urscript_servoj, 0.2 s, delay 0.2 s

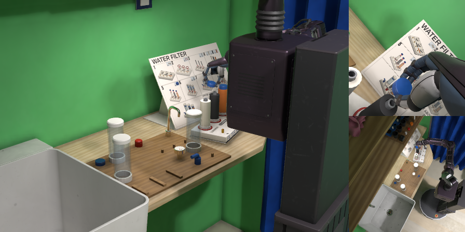R joints 99 86 -117 85 110 -25 -23, 494 -476 193, 20 3 -98, 97 14 21, 26, tips 12 19 104, 20 57 105, 5 58 105, -8 35 47, -18 35 43. Torso joints 719. Base. Camera -425 1012 733, 55 -75 -36, -81 -59 0
servoj([1.7355, 1.5039, -2.0385, 1.4827, 1.9142, -0.4429, -0.3930])
rq_move(174)
set_thumb([0.012, 0.019, 0.104])
set_index([0.020, 0.057, 0.105])
set_middle([0.005, 0.058, 0.105])
set_ring([-0.008, 0.035, 0.047])
set_little([-0.018, 0.035, 0.043])
set_torso([0.719])
set_base([0.000, 0.000, 0.0000])

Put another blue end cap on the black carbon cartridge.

servoj([1.7003, 1.5181, -2.0296, 1.4436, 2.0405, -0.4294, -0.5368])
rq_move(219)
set_thumb([0.014, 0.036, 0.100])
set_index([0.019, 0.050, 0.103])
set_middle([0.005, 0.050, 0.102])
